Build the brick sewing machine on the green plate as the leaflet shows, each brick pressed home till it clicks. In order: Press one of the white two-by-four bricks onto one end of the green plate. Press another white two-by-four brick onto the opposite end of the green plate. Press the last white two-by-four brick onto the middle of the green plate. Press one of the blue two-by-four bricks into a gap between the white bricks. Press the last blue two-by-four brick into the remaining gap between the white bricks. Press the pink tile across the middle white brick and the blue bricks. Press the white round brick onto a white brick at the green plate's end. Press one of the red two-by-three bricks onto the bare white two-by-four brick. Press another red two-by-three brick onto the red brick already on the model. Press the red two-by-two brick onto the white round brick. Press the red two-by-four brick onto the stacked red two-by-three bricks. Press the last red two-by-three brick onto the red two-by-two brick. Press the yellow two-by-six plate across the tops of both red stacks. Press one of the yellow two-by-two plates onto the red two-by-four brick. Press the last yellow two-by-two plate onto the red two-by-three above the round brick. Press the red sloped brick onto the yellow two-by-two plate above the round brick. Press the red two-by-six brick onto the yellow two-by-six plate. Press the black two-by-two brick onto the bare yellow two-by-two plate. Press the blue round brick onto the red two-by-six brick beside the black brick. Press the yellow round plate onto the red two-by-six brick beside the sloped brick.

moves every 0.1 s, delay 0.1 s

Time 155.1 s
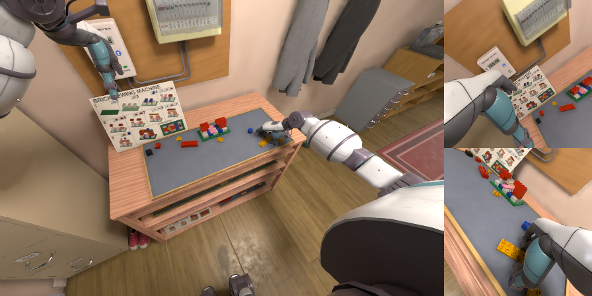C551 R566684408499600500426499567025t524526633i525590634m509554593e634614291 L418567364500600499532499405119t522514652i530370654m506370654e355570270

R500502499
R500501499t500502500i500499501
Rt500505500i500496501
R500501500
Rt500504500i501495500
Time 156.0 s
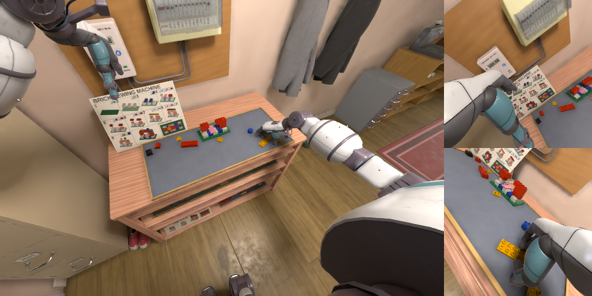C551 R566684408499600500426500567016t524533633i526583635m509554593e634614291 L418567364500600499532499405119t522514652i530370654m506370654e355570270

Rt500503500i500495500
Rt500498500i499500500
Rt500500499i500498499m500500499
Rt500502499m500500496
Ri500497499
R500498500m500500496
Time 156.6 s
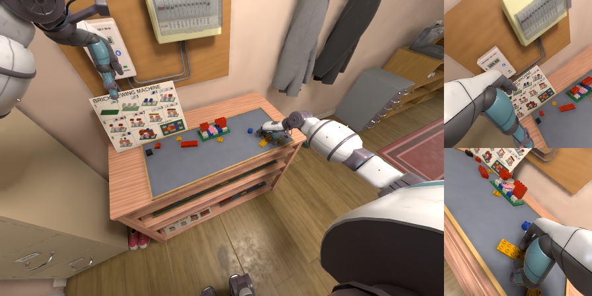C552 R566684408499600500426500567014t524534633i526581635m509555590e634614291 L418567364500600499532499405119t522514652i530370654m506370654e355570270

R500496500t500502499i500496499m500500497
R500494500t500503499m500500497
R499491500
R496485501t500504499i501495499m500500497
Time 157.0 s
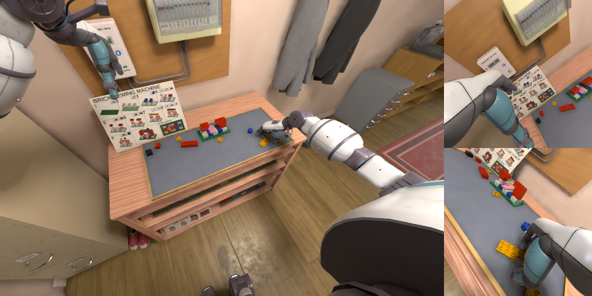C552 R566682408500600500426500567013t524534633i526580635m509555586e635613291 L418567364500600499532499405119t522514652i530370654m506370654e355570270

R491478503500501500500t500505498m500500497
R477475506500504500500t500506498i501494498m500500497
R463476509500506500500
R454479511500507500500t501507497i501492497m500501497
